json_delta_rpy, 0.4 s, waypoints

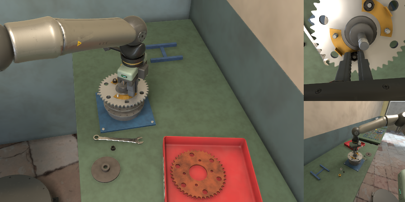R 601 -15 122, 0 0 -100, 58 81 0, 11. Camera 487 -669 777, 18 66 -73, 97 -22 4

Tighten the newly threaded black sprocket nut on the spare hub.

{"arm": {"rotation": {"roll": 0.0, "pitch": 0.0, "yaw": -20.7}, "grip": 0.00}}
